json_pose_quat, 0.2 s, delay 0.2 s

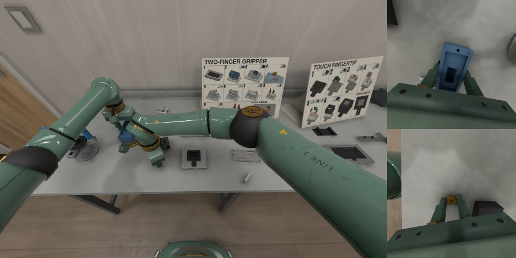R 434 146 12, 0 0 -100, 86 51 0, 25. L 592 311 40, -1 0 -100, -8 100 0, 56. Base. Head 0 48. Camera 173 0 504, 67 0 -75, 0 -100 0
{"right": {"position": [0.434, 0.146, 0.012], "rotation": [0.003, -0.494, -0.869, 0.000], "gripper": 0.025}, "left": {"position": [0.592, 0.311, 0.040], "rotation": [0.003, 0.039, -0.999, 0.000], "gripper": 0.056}, "base": [0.000, 0.000, 0.000], "head": [-0.001, 0.840]}

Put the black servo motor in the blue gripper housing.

{"right": {"position": [0.434, 0.145, 0.032], "rotation": [0.002, -0.494, -0.869, 0.000], "gripper": 0.000}, "left": {"position": [0.591, 0.311, 0.058], "rotation": [0.003, 0.034, -0.999, 0.000], "gripper": 0.045}, "head": [0.000, 0.841]}
